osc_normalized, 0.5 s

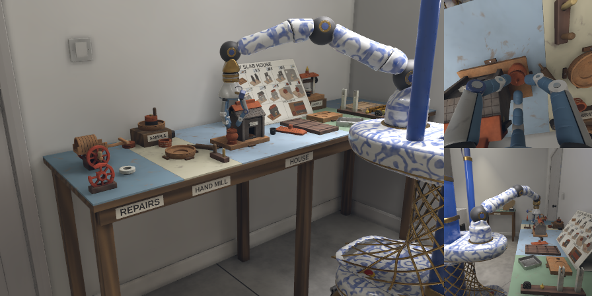R 459 468 96, -1 1 -100, 68 73 0, 28, tips 0 -22 147, 19 11 146, -18 11 147. Base. Camera -685 1348 442, 77 -56 -29, -60 -80 -3

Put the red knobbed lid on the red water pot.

[-0.029, 0.166, 0.431, 0.003, 0.013, -0.001, 0.41, 0.000, -0.009, 0.000, 0.008, 0.007, 0.000, -0.009, 0.008, 0.000, 0.000, 0.000, 0.000]
